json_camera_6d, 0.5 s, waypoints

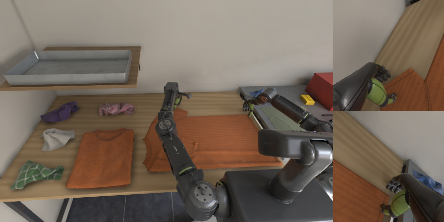R 523 9 1153, -1 80 60, -6 -60 80, 44, tips 15 17 125, 21 76 125, 4 76 125, -12 77 122, -28 79 110. L 65 -33 1187, -12 76 64, -41 55 -73, 44, tips 15 -17 124, 21 -76 125, 4 -76 125, -12 -77 122, -27 -79 109. Base. Camera 777, 1 -76 -65
{"right": {"position": [0.523, 0.009, 1.153], "rotation": [-0.998, 0.030, -0.054, -0.062, -0.599, 0.799], "gripper": 0.044, "thumb": [0.015, 0.017, 0.125], "index": [0.021, 0.076, 0.125], "middle": [0.004, 0.076, 0.125], "ring": [-0.012, 0.077, 0.122], "little": [-0.028, 0.079, 0.110]}, "left": {"position": [0.065, -0.033, 1.187], "rotation": [0.905, 0.348, -0.245, -0.409, 0.553, -0.726], "gripper": 0.044, "thumb": [0.015, -0.017, 0.124], "index": [0.021, -0.076, 0.125], "middle": [0.004, -0.076, 0.125], "ring": [-0.012, -0.077, 0.122], "little": [-0.027, -0.079, 0.109]}, "base": [0.000, 0.000, 0.000]}

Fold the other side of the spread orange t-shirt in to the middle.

{"right": {"position": [0.522, 0.018, 1.161], "rotation": [-0.998, 0.030, -0.054, -0.061, -0.599, 0.799], "gripper": 0.044, "thumb": [0.015, 0.017, 0.125], "index": [0.021, 0.076, 0.125], "middle": [0.004, 0.076, 0.125], "ring": [-0.012, 0.077, 0.122], "little": [-0.028, 0.078, 0.110]}, "left": {"position": [0.065, -0.023, 1.196], "rotation": [0.902, 0.345, -0.258, -0.418, 0.553, -0.721], "gripper": 0.044, "thumb": [0.015, -0.017, 0.124], "index": [0.021, -0.076, 0.125], "middle": [0.004, -0.076, 0.125], "ring": [-0.013, -0.078, 0.122], "little": [-0.027, -0.080, 0.109]}, "base": [0.000, 0.000, 0.000]}
